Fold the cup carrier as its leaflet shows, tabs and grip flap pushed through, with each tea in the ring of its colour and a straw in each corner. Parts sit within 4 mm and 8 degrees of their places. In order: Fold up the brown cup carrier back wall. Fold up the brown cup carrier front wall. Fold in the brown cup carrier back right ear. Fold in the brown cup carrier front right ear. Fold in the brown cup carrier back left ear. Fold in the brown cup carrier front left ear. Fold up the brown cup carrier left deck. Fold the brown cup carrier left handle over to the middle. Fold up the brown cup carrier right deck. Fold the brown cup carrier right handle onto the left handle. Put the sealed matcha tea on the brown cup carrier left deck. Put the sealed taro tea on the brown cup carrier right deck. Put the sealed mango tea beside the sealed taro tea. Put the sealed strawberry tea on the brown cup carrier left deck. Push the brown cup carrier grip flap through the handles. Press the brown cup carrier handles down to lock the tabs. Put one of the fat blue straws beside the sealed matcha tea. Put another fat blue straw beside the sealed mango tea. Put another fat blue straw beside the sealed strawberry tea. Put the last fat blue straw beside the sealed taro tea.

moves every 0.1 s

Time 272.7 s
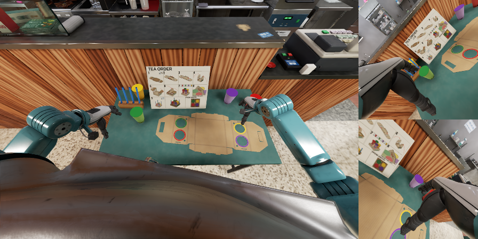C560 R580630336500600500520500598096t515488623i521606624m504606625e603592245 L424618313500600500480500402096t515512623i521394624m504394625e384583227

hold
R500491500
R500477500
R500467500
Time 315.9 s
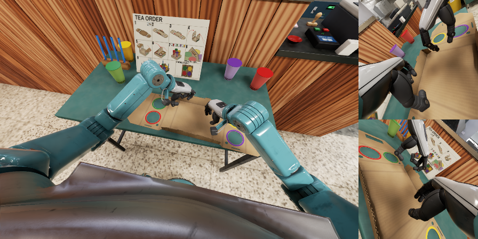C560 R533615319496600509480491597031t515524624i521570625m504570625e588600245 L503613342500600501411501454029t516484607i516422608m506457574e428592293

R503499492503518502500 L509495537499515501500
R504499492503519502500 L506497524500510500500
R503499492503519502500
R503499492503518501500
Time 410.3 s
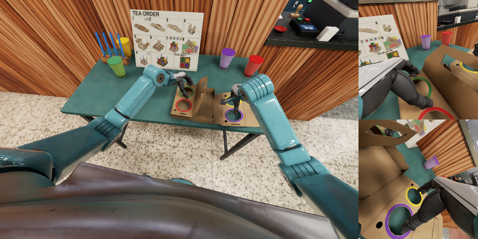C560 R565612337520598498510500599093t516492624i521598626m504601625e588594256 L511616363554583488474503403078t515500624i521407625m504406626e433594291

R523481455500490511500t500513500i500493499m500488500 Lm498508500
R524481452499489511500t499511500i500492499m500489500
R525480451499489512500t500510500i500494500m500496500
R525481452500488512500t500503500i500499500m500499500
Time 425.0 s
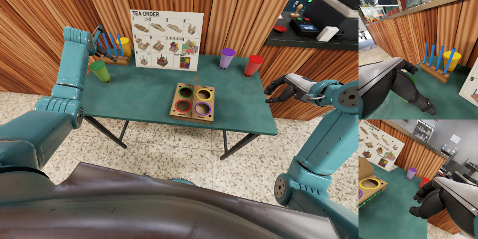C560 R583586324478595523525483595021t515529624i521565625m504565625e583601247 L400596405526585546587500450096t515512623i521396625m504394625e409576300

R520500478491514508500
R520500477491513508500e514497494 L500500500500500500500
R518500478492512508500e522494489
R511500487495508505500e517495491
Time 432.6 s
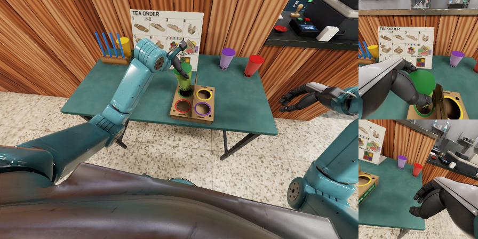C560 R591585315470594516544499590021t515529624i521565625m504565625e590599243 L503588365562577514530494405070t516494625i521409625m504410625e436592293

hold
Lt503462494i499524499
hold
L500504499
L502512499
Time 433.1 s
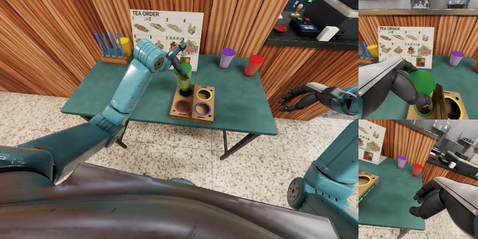C560 R591585315470594516544499590021t515529624i521565625m504565625e590599243 L503589364562577514530494405069t516494625i520409625m504410625e436592293

L504517499
L504517499500500501500
L503516499
L503515499500500502500
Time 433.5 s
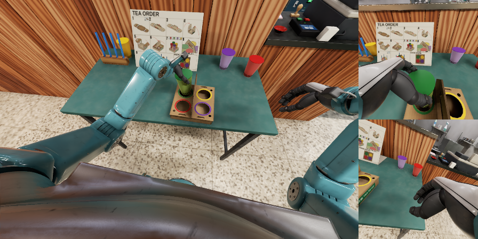C560 R591585315470594516544499590021t515529624i521565625m504565625e590599243 L504595364561578514530494405069t516494625i520409625m504410625e436595290

L504514498501500503500t502463494i500523500e498501498
L505514498501500505500e494497503
L505514499501500505500e495496505
L505513500501500505500e500498502
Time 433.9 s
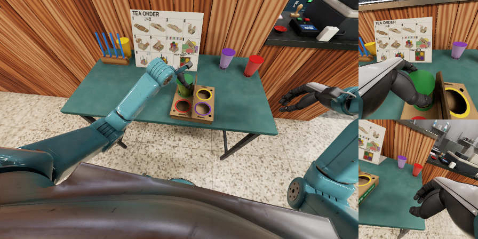C560 R591585315470594516544499590021t515529624i521565625m504565625e590599243 L506603364556581515530497405070t515494625i521409626m504409625e435594290

L504513499501500505500t503462493i500524499m500514498e503500500
L503511498501500504500
L502509499501500503500
hold
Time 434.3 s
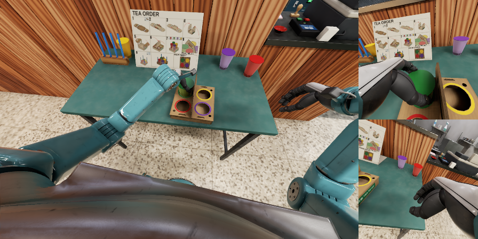C560 R591585315470594516544499590021t515529624i521565625m504565625e590599243 L507608364551584516531500405069t515494624i521410625m504410625e436595290

Lt503464495i499522500m500513499
Lt503465495i499520500m500512499
Lt503467496i499519500m500511499
L500501500t501483500i500510501m500506500
Lt499500500i500501500m500501500
Lt500501500i500499500m500499500
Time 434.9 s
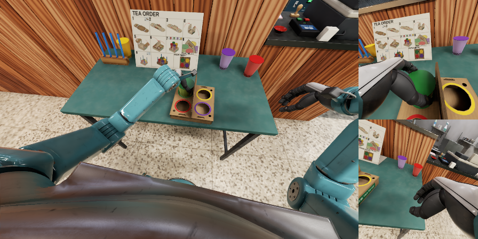C560 R591585315470594516544499590021t515529624i521565625m504565625e590599243 L507608364551584517530501405072t515496624i521409626m504410625e436595290

Li500499500m500498500
Lt500501500i500499500m500498500
Lt500501500i500498500m500497500
Lt500509500i500492500m500492500
Lt500512499i500490499
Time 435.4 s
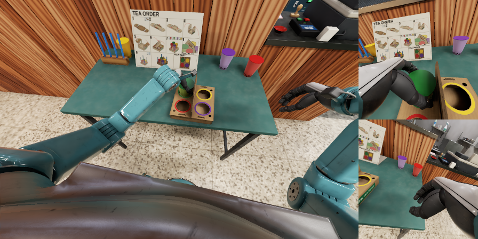C560 R591585315470594516544499590021t515529624i521565625m504565625e590599243 L507609364551585517530500405086t515503624i521401626m504403625e436595290

Lt500507500i500494500m500496500
Lt500501500i499500500
Li500503501
Li500503500
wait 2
L497495499
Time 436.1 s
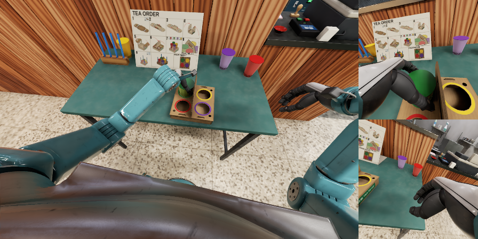C560 R591585315470594516544499590021t515529624i521565625m504565625e590599243 L507609364551585517530500405091t515506624i521401625m504401625e436595290

L491486497
L487479495
L486476492
L487475485
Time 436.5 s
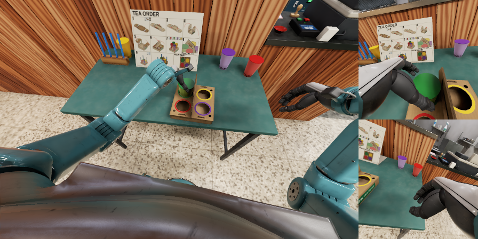C560 R591585315470594516544499590021t515529624i521565625m504565625e590599243 L503602362551584517531500405091t515506624i521401625m504401625e433594291

L489476474
L491479468e491501497
L493483469
L496489478
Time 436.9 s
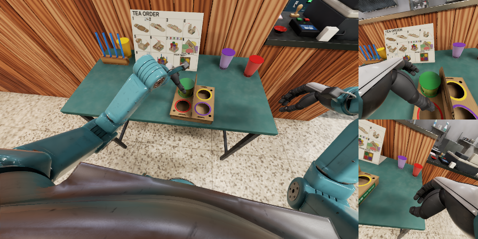C560 R591585315470594516544499590021t515529624i521565625m504565625e590599243 L499592350551584517531501405091t515506624i521400625m504401625e429595289

L498496490
hold
L500500500
hold
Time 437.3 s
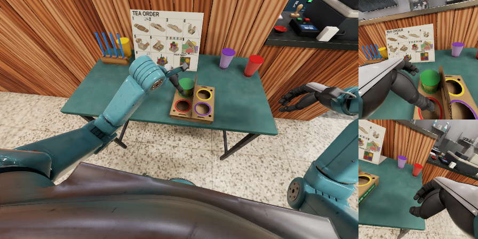C560 R591585315470594516544499590021t515529624i521565625m504565625e590599243 L498590347551585517531500405091t515506624i521400625m504401625e429595289

B502502499
B506507497
B513515494
L499501501 B520524491
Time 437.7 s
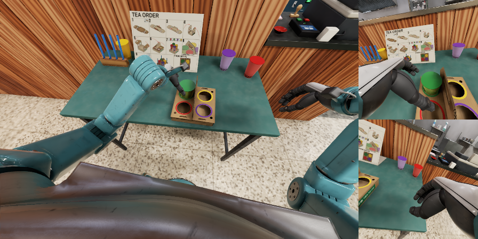C559 R591585315470594516544499590021t515529624i521565625m504565625e591599243 L498590347551585517531501405091t515506624i521400625m504401625e430595288

B526532488
B531537486
B536542484
B539546482
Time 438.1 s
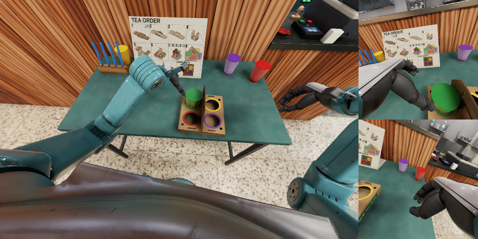C559 R591585315470594516544499590021t515529624i521565625m504565625e592599242 L498590347551585517530501405091t515506624i521400625m504401625e430595286

B541549481
B543550481
B543550481
B542549481
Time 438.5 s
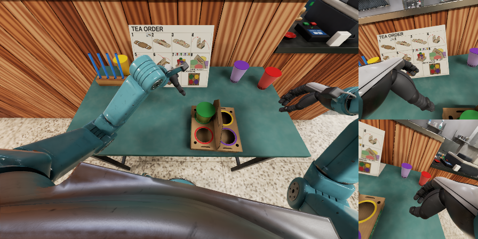C560 R591585315470594516544499590021t515529624i521565625m504565625e592599241 L498591347551585517530500405091t515506624i521400625m504401625e431595285

B539546482
B536542484
B532537486
B526531488
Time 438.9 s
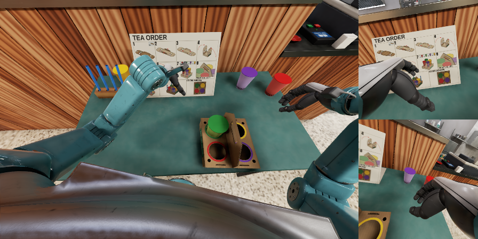C560 R591585315470594516544499590021t515529624i521565625m504565625e590599243 L498590347551585516530500405091t515506624i521400625m504401625e429595289

B520524490
B514517493
B508509496
hold
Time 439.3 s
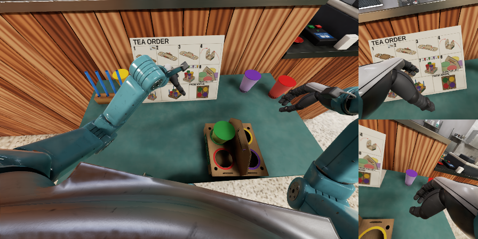C560 R591585314470594516544499590021t515529624i521565625m504565625e591599243 L498591347551584516530500405091t515506624i521400625m504401625e429595289

hold
hold
hold
hold
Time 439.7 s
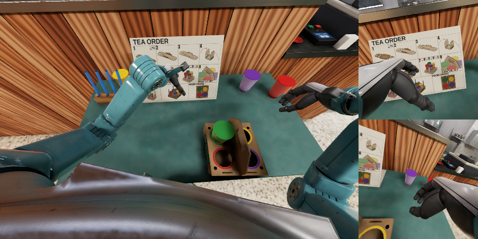C560 R591585315470594516544499590021t515529624i521565625m504565625e590599243 L498590347551585517530500405091t515506624i521400625m504401625e429595289

R503503516501502501500t500494500i500506500m500506500e507495502
R506506533502505503500t500488500i500512500m500511500e508492508
R508508544502507504500t500484500i500516500m500516500
R508509549503507504500t500482500i500517500m500517500
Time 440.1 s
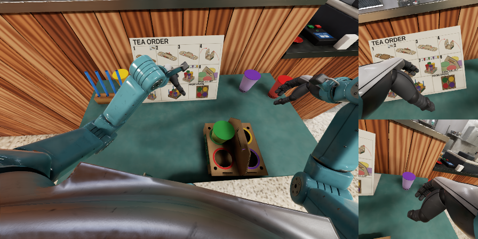C560 R594588329467592520551499586047t515516625i521579625m504579625e592597247 L498590347551585517531500405091t515506624i521400625m504401625e429595289

R508509551504507504500t500482500i500517500m500518500
R509509552504508504500t500482500i500517500m500517500
R509509552503508504500t500482499i500517500m500517500
R508510551503508504500t500486498i500513499m500514500
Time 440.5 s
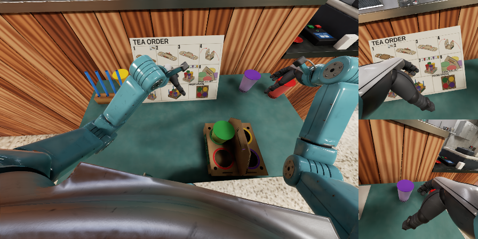C560 R597592351464589527559500581093t515493624i521602625m504601626e588592259 L498590347551585517531500405091t515506624i521400625m504401625e429595289

R508510551504508504500
R508509551504507504500
R507508547504507504500
R506507539503506503500
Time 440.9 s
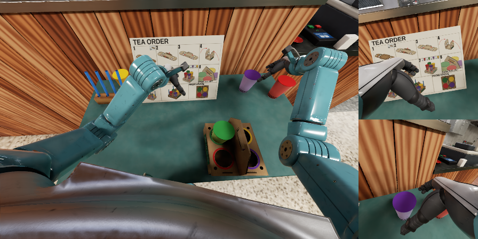C560 R600595369461586533566501575096t515488623i521606624m504607626e585584271 L498590347551585517531500405091t515506624i521400625m504401625e429595289

R503504523502504501500
R501501509
hold
hold
hold
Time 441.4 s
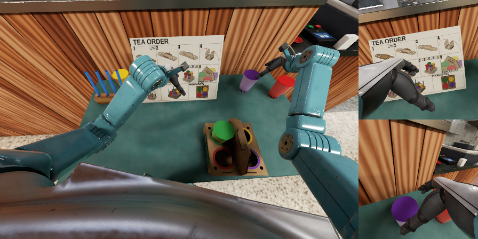C560 R601596376462585536568500573096t515488623i521606624m504607626e584580274 L498590347551585517530500405091t515506624i521400625m504401625e429595289

R496508503e501501499
R493515507e503501498
R492518508
R493516507
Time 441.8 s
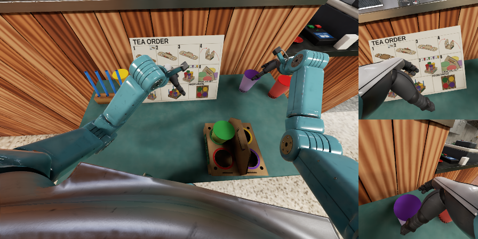C560 R599601378462585536569500573096t515488623i521606624m504607626e584580274 L498590347551585517530500405091t515506624i521400625m504401625e429595289

R493514506
R494513506e499499500
R494513506e503497500
R495512505e502498500
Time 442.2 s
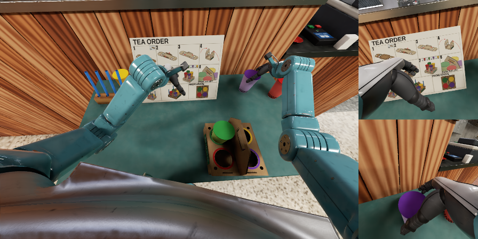C560 R596607380462585536569500573096t515488623i521606624m504607626e584580275 L498590347551585517530500405091t515506624i521400625m504401625e429595289

R497507503
hold
hold
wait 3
R500500499
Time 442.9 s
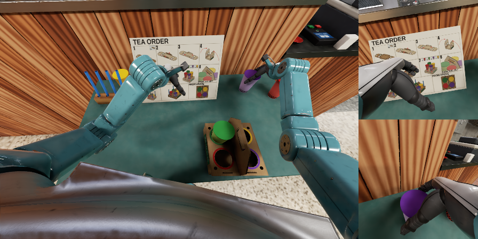C560 R595609381462585536569500573096t515488623i521606624m504607626e583580275 L498590347551585517530500405091t515506624i521400625m504401625e429595289

hold
hold
hold
Rt500511501i500495501m500494499 L486491506501505502500t500505499i500495499m500494500
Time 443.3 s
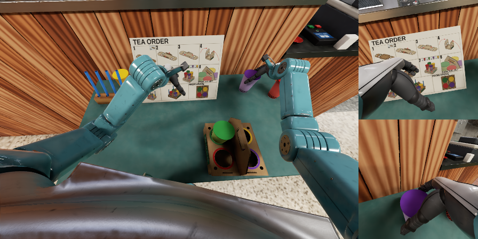C560 R595609381462585536569500573096t515488623i521605624m504606626e583580275 L498590347551585516530500404091t515507624i521400625m504400625e429595289

Rt500516502i500489501m500489500 L470481512502510505500t500506499i500494499m500493500
Rt500515501i500487501m500488500 L460475516502513506500i500495499
Rt500512500i500488500m500488500 L457473518502515507500
Rt500498500i500490500m500488500 L456472519502516507500
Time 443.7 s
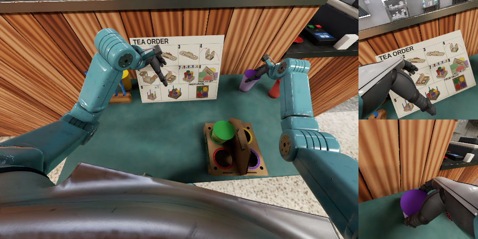C560 R595609381462585536569500573073t515503624i521592625m504591625e584580275 L480580354545589509510506401096t515512623i521394624m504394625e416588293

Rt501513500i500493501m500498500 L455472519502516507500
Rt502531498i499485501m500496500 L455471518502516507500
Rt503546492i499478499m500493499 L455471518503516507500
Rt503541493i499475499m500490499 L456472518503516507500
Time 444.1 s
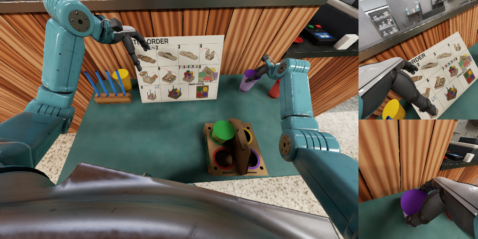C560 R595609381462585536569500573069t515506625i521591626m504590625e584580275 L461568361537593503485509402096t515512623i521394624m504394625e403576296

R500499500t503542491i499471497m500486498 L456472518502516507500
R500492500 L456472518502516507500
R501485501 L456473518503516508500
R501480501t504540492i500473498m501487498 L455473518503516508500
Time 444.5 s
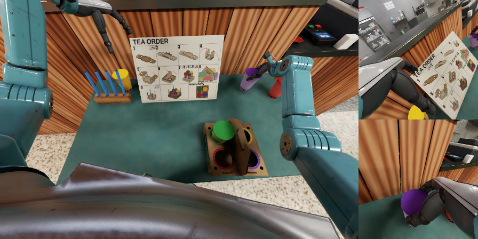C560 R595605381462585536569500573069t514506624i521591625m504590625e584579275 L442556369527596498461509408096t515512623i521394624m504394625e397563300

R501481500t503536494i500476499m501489499 L455477518503516508500
R501487500t503532495i500479499m501490499 L459487517503517508500
Rt503529497i499481500m500492500 L464500517503517508500
Rt503527498i499482500 L472520515503516508500
